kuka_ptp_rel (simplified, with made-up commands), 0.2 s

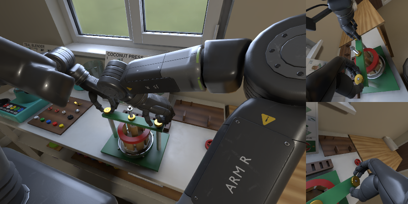R joints 150 21 -108 119 -76 101 -39, 424 -109 926, 0 0 -100, 59 -81 0, 35, tips 15 22 124, 24 72 125, 7 72 125, -10 41 66, -21 39 60. L joints 129 53 -91 122 112 -61 -1, 421 99 926, 1 1 -100, -33 94 1, 22, tips 15 -28 124, 24 -65 125, 5 -65 125, -10 -42 56, -22 -41 51. Torso joints 126. Base. Camera 113 -221 1288, 71 29 -64, 35 -94 -4

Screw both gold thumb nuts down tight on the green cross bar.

R: PTP_REL {A1 -0.87, A2 7.69, A3 2.87, A4 7.32, A5 -9.47, A6 -6.77, A7 -18.32}
R: GRIP(34.7)
L: PTP_REL {A1 -8.35, A2 -4.35, A3 7.56, A4 -8.97, A5 10.63, A6 -10.27, A7 -26.92}
L: GRIP(6.6)
